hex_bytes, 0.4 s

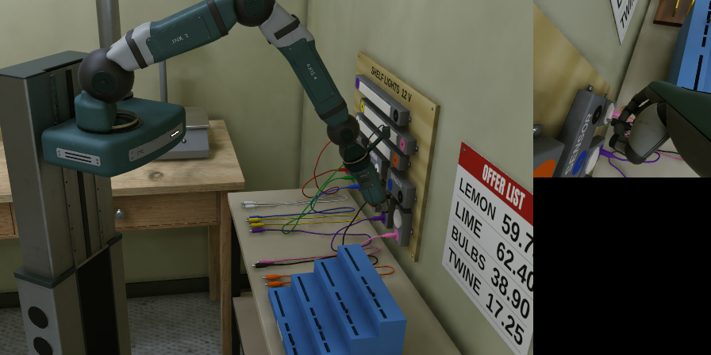R 310 660 1361, 46 62 63, 13 66 -74, 0, tips 18 35 107, 19 55 109, 7 45 62. Base. Camera 854, 1 41 91, 100 -2 0

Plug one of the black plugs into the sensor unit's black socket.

89781486D7C77BF8B4FFF800800800800800800800800800800800800
